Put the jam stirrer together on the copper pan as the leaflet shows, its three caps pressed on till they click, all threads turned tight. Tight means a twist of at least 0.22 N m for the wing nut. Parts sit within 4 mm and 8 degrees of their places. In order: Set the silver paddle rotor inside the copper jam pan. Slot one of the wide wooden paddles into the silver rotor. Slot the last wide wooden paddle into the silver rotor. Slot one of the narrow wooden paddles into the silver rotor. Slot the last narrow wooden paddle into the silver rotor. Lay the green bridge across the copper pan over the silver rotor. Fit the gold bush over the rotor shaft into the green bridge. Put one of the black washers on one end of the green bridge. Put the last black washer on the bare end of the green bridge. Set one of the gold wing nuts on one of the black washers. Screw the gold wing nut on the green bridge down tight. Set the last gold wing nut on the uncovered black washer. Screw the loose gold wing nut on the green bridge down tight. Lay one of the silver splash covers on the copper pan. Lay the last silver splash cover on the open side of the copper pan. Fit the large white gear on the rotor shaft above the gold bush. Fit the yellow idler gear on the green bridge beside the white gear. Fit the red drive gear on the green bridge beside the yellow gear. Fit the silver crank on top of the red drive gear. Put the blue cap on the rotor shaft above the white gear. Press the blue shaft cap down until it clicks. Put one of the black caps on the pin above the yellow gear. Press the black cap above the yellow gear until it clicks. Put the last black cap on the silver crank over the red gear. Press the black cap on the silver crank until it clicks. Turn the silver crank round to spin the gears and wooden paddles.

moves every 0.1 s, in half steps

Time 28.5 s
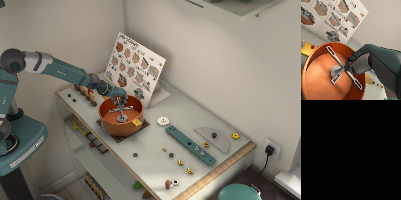C540 R453782580505600501590495543002t515538624i524554625m506556625e360681532

R498512499
R498514499
R500516500
R500512500
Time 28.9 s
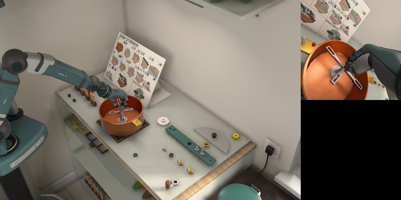C540 R453785580505600502590495543002t515538624i524554625m506556625e362682533

hold
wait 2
R500500500t500505498i500498499m500496498
Rt500501500i500499500m500499500
Rt500498500i500502500m500502500
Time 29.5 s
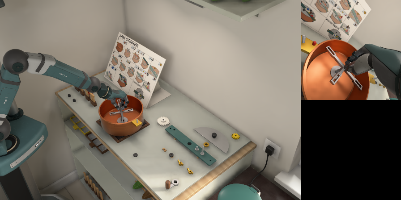C540 R453786580505600502590495543003t515537624i524554625m506556626e362682533

Rt500496500i500505500m500504500
Rt500490500i501512500m500511500
Rt500486499i500517499m500515499
Rt500490500i499512500m500511500
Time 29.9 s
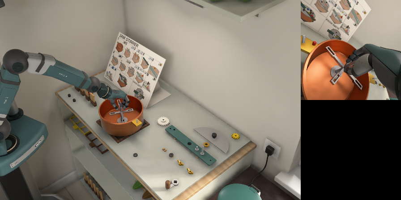C540 R453786580505600502590495543021t515529625i525565625m506566626e362682533

Ri499506500m500504500
Ri500500501
hold
R498476499i500499500
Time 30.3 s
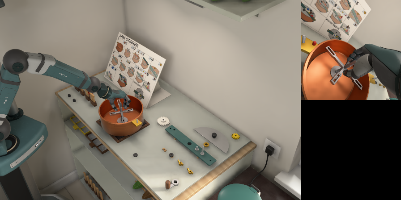C540 R453786580504600501590495543032t515523625i524570626m506570626e362682533

R496432503
R479418518502498501500
R449444545505494503500
R426480567506492506500
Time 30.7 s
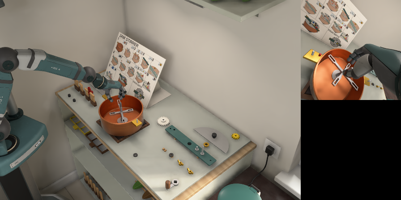C540 R446773586503600504589495545031t515523625i524570625m506570626e355678531

R419498577507490508500
R415504579507490508500
R413510578507490508500
R415518579508490506500
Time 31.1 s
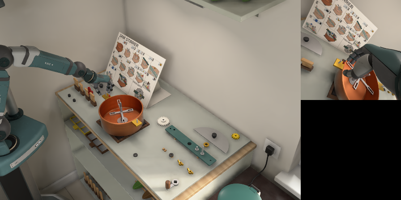C540 R429775601498600509586498551031t515523625i524570625m506570626e349676533

R419530577507490508500
R420546573505490507500
R424558571505490507500
R440550554504492505500
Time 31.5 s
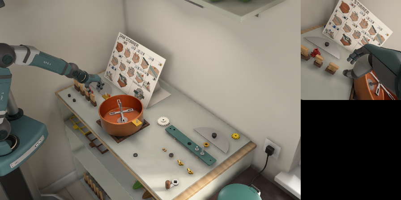C540 R416783613493599512583499556031t515523625i524570625m506570626e348678539

R466526530503496504500
hold
hold
hold
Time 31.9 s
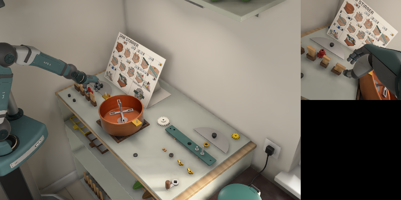C540 R411786617491599512582500558031t515523625i524570625m506570626e348679541

hold
R494520515498496499500t500501500m500499500
R488538527498492499500t500506499i500498500m500497499
R490548524498492499500t500501500i500501500m500499500
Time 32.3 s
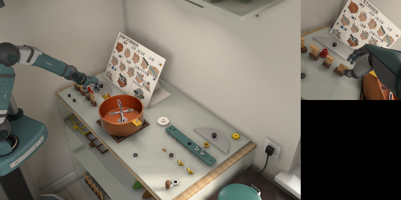C540 R410791621491599511579500561028t515526624i524569625m506568625e350680544

R495538509t501507499i500497500m500496499
R497522501t500499500i500499500m501500500
hold
hold
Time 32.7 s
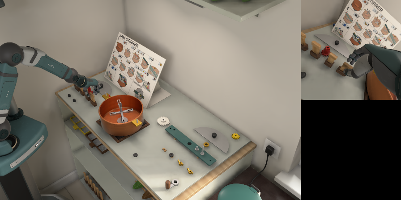C540 R410795621491599511579500561026t515527624i524568625m507568625e352682547

hold
Rt500504500i500496500m500495500
hold
Ri500496500
Rt500504500i500495500m500495500
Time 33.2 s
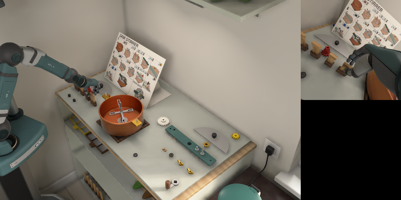C540 R410795621491599511579500561019t515530624i524564625m507563625e352682547

Rm500495500
Rt500503500i500495500
Rt500503500i500495500m500495500
Rt500504500i500495500m500495500
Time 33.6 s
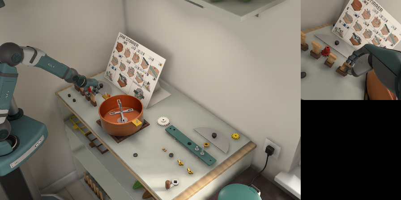C540 R410795621491599511579500561010t515533624i524559625m507558625e352682547

Ri500495500m500495500
Rt500499500i500495500m499500500
Rt500504499i499498499m499498499
Rt501512496i499496498m499495497
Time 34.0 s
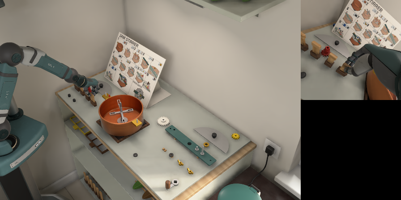C540 R410795621491599511579500561008t515533625i524555626m506556625e352682547

Rt502520493i498494497m499491496
Rt502520493i498492497
R501496498i498491496m500491495
R501474498
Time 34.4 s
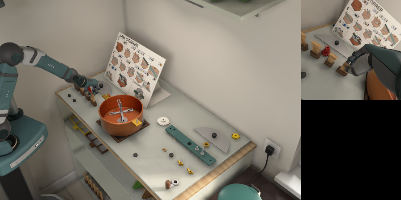C540 R410795621491599511579500561005t515536624i523556625m506555625e352682547

R500450500
R500438500m499491496
R500440500
R500460500
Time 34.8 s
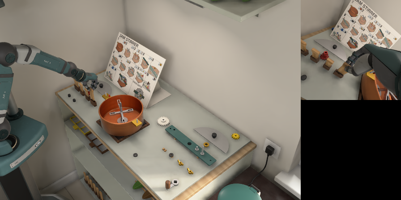C540 R410784621491599511579500561005t515536624i524555625m507555625e348679542

hold
hold
hold
hold
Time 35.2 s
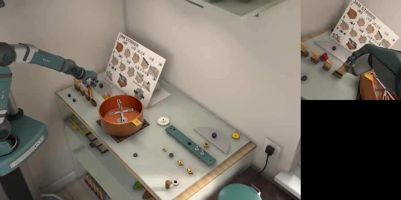C540 R410782621491599511579500561005t515535624i524555625m507555625e347678541

R524470490500504500500
R548440478501510498500
R561422471501512498500
R561424471499510497500
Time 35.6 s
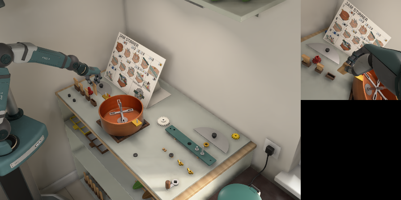C540 R417773618492599512582499557005t515535624i524555625m507555625e346677538

R563426470498510499500
R566434469498510499500
R576460463499512497500
R585490459499514497500
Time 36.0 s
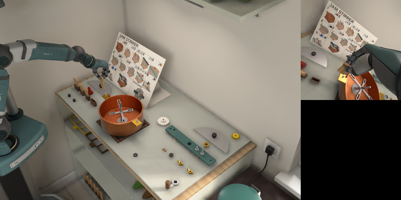C540 R431760612494599511586499551005t515535624i524555625m507555625e348677535

R591514457499514497500
R591524457497512496500
R591526457497512496500
R584528461499512497500
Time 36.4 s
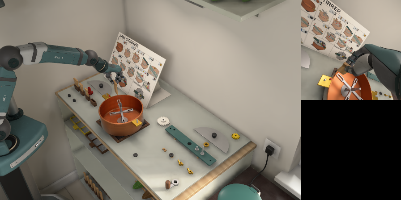C540 R449764604497599511590498543004t515535624i524555625m507555625e357681537

R551536473
R515546485
R493546492
R485542494
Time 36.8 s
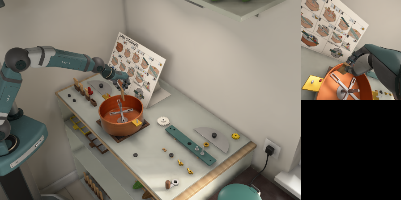C540 R455771601498599511592498540004t515535624i524555625m507555625e362683539

R476526494500498500500
R470510493
R470498493500498500500
R476496494500498500500
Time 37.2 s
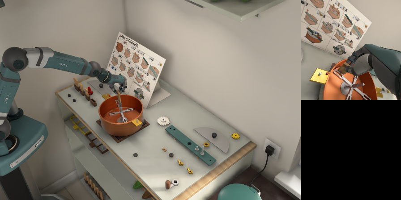C540 R449775599498599511591498541005t515535624i524555625m507555625e360682538

R488486498i498492497
R496474500
R496466503
R494470503500498500500
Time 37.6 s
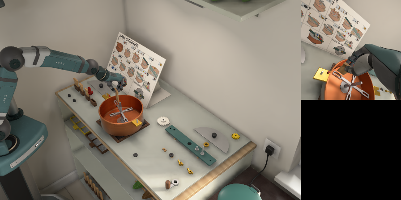C540 R448771599498599511591498541005t515536624i523555625m507555625e357680536

R494484503
R497494501
hold
hold
